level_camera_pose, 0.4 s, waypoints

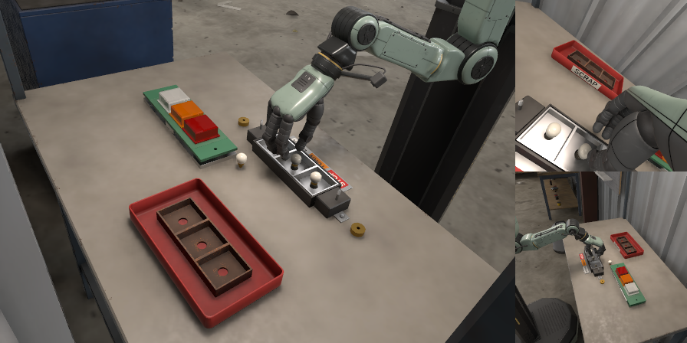R 125 528 696, 0 100 0, -83 -1 -56, 28, tips 20 32 148, 31 79 149, 8 80 150, -13 49 79. Base. Camera 597, 7 65 75, 99 -10 0
R531632424500600500417499444028t500500500i500500500m500500500r500500500 B500500500

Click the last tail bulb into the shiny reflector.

R507633424500600500417500444028i500499500r500499499
